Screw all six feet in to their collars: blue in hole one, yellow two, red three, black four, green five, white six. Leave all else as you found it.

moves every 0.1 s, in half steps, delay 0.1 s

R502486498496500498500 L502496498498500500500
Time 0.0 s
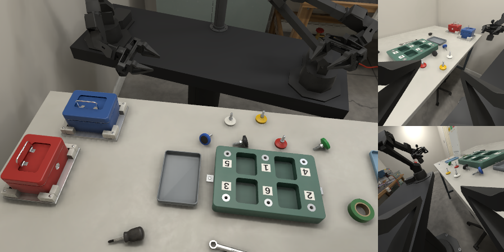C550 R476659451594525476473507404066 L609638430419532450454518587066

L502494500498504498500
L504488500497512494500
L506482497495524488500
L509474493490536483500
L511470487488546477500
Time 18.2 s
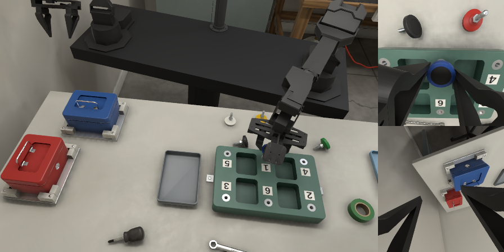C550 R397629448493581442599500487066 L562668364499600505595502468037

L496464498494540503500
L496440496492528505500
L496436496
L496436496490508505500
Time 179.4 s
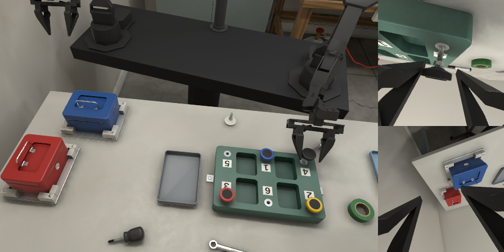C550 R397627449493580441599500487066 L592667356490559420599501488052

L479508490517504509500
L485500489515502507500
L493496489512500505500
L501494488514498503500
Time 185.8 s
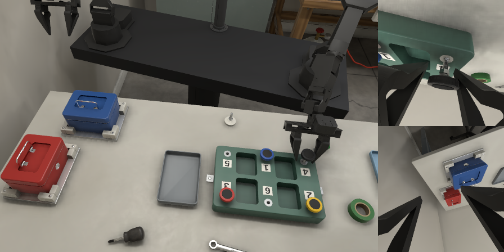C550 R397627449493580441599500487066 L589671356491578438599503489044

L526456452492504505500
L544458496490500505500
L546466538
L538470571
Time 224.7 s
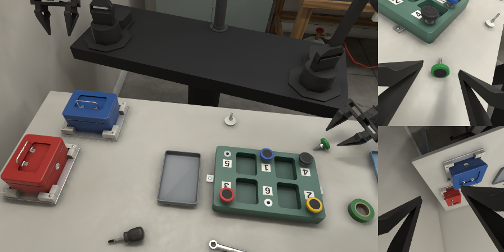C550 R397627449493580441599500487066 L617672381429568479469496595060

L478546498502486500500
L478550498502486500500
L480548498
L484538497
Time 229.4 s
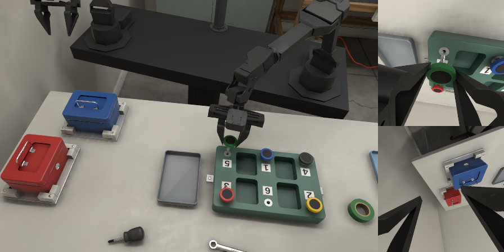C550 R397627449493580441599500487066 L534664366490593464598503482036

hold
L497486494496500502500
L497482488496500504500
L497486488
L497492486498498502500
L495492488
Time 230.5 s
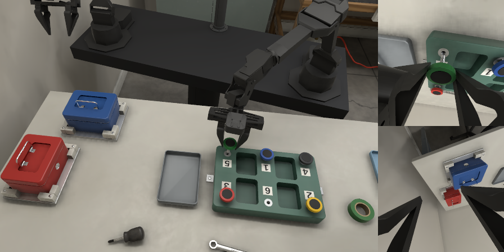C550 R397627449493580441599500487066 L534665366491593465598503483036

L494506499500502500500
L494508501500502500500
L494504499
hold
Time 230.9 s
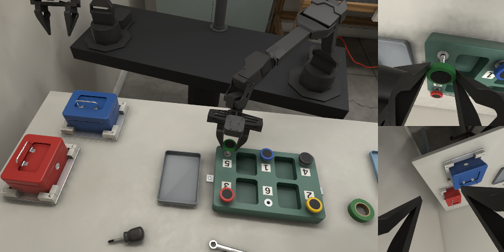C550 R397627449493580441599500487066 L534668366492594466598502482036

L496494498
hold
L496488498498504502500
L498474498494516505500
L498458496493532507500
L498454496493546509500
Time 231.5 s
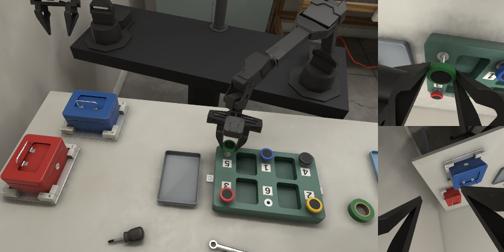C550 R397627449493580441599500487066 L534668366492594466598501481036

L498454496493550509500
L498454498493550509500
L496454498491550509500
L498454498491550509500
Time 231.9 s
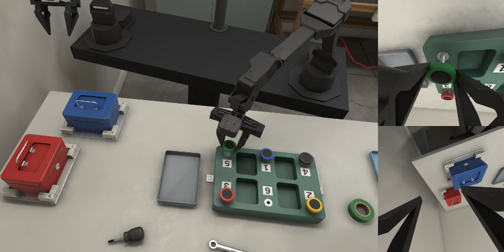C550 R397627449493580441599500487066 L533668366483593469590502456036

L496452496491548509500
L496438496493538509500
L493424495493526509500
L493422495
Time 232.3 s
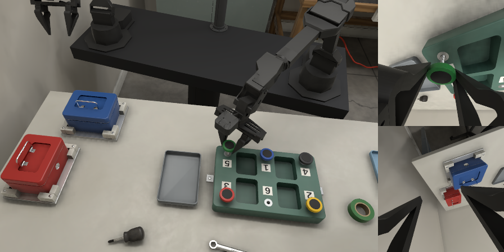C550 R397627449493580441599500487066 L533668366475593473577502436036

L493422493
hold
hold
L495428490491500511516
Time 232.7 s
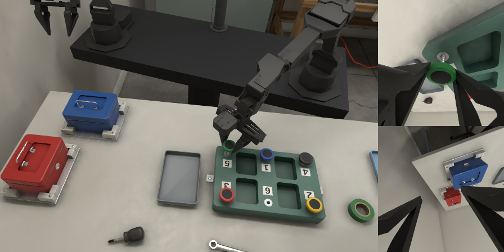C550 R397627449493580441599500487066 L533668366474594476571502430036

L495436490
L495444490485498515500
L493454491482496522500
L493458491474494528500
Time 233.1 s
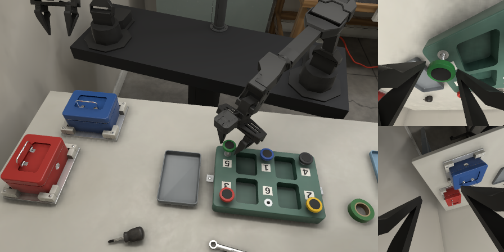C550 R397627449493580441599500487066 L532667366472593475571502430052

L491456489471494533500
L489452487465496537500
L487450487461496540500
L487448489461496540500
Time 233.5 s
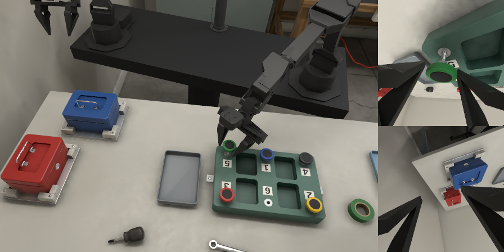C550 R397627449493580441599500487066 L531668364461585464573504431052

L483450489465496535489
L454462484476498524500
L429472474487500515500
L452466454491500509500
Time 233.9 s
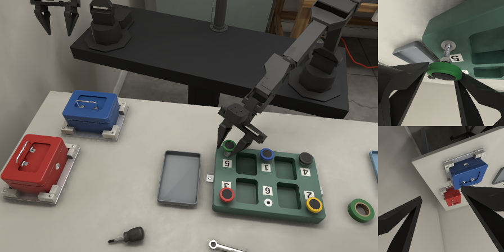C550 R397627449493580441599500487066 L528667362451573452574505433041

L491460445493502507500
L539458468493500507500
L572464500
L580468539
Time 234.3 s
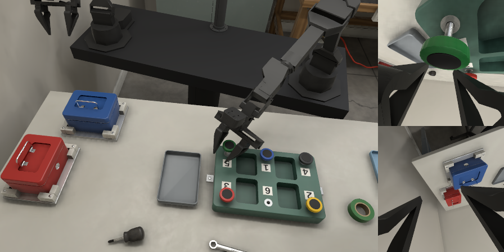C550 R397627449493580441599500487066 L527667357450571451573504432042

L576466560492500505500
L549472558492498503500
L507480552494498503500
L464484519496498500500
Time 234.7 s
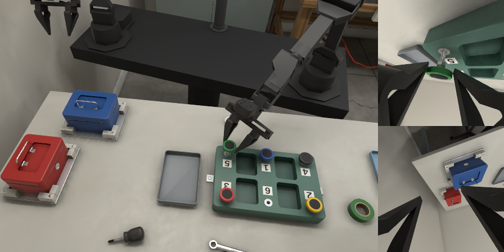C550 R397627449493580441599500487066 L535667367449571451573506432042

L429482488498502500500
L414480453496504500500
L406476440
L442458435492506505500
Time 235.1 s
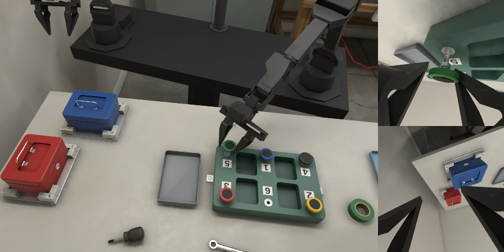C550 R397627449493580441599500487066 L529668363452572451575505434043

L487444441493506509500
L535446469493502509500
L570460500
L578466537
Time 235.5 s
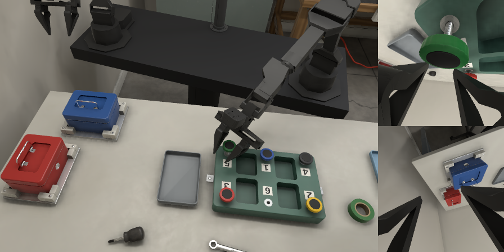C550 R397627449493580441599500487066 L526666357450571452572504431041

L574466560
L547476558
L504482550
L464490519496498500500
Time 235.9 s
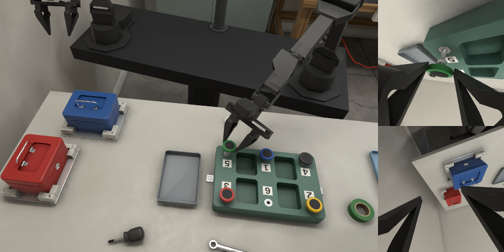C550 R397627449493580441599500487066 L534666367449571451573506432042

L431488488498502500500
L414486459
L409482446
L447468440494506505500
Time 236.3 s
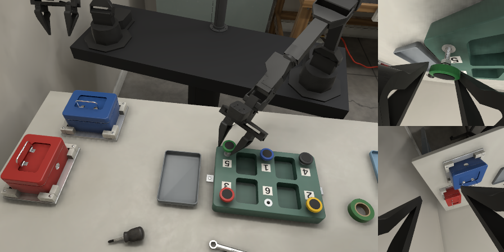C550 R397627449493580441599500487066 L529667363451572450575505434043

L491454443493504507500
L537454467
L568464498493498507500
L576470538
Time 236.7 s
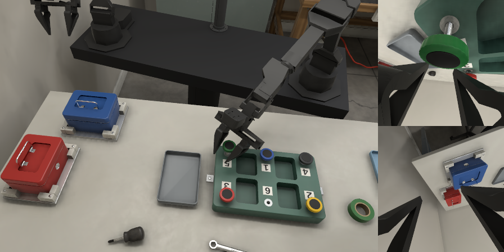C550 R397627449493580441599500487066 L527667357450572451573504432042

L574468560492500505500
L549478560
L507482554496498500500
L464488523498498500500
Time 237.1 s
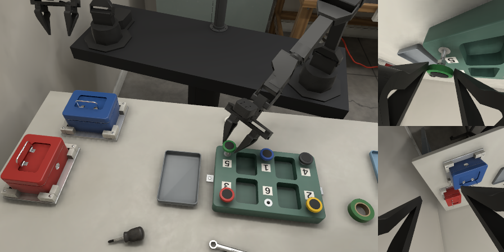C550 R397627449493580441599500487066 L534667367449570451573506432042

L431486496498500500500
L430484484
hold
hold
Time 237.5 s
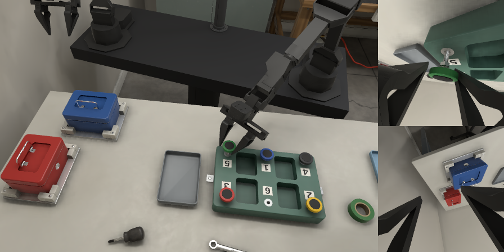C550 R397627449493580441599500487066 L531668365452572450576505435043

L461482517498506504500
hold
hold
L446482497498508504500
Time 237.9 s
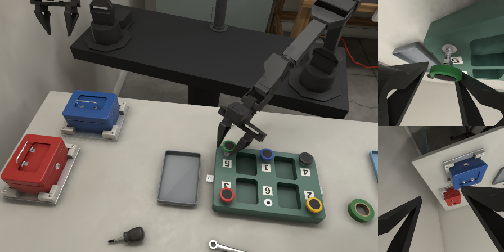C550 R397627449493580441599500487066 L530668364452572450575505435043

L431480474
L451466450495508507500
L491450445493504511500
L537452469
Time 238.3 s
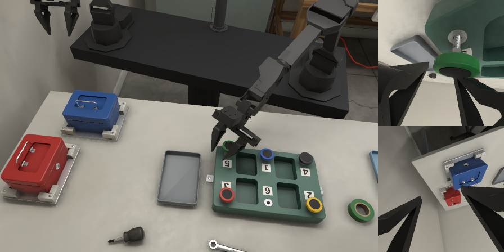C550 R397627449493580441599500487066 L524667360450572451573504432041

L572464498
L580466537
L577464557
L547470556
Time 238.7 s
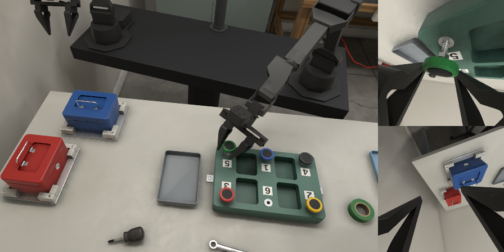C550 R397627449493580441599500487066 L531667362448571452572507431044

L502476550494496503500
L461484517496496502500
L431484488498500500500
L416482455496504500500
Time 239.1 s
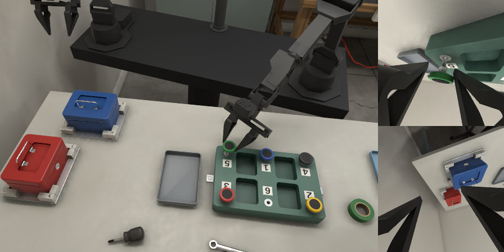C550 R397627449493580441599500487066 L534668368451572451575507435043

L411480442494508501500
L444466439492508505500
L487450443493506509500
L536450471493502509500
